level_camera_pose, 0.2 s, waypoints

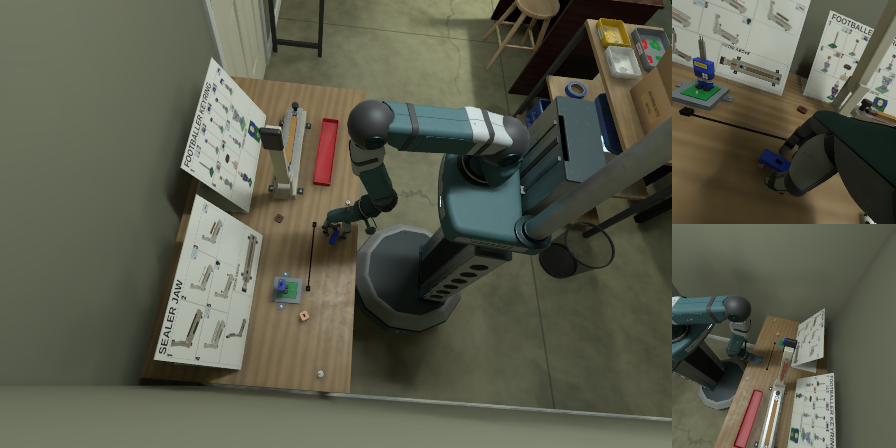R 78 1136 457, -13 93 -35, -94 0 34, 18, tips 15 23 124, 15 70 125, 6 43 74. Base. Camera 1987, 7 91 40, 100 -7 0
R519784364487593465406500534018t500500500i500500500m500500500 B500500500

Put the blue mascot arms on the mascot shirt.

R519784364487593465406500534012t500505500i500495500m500500499
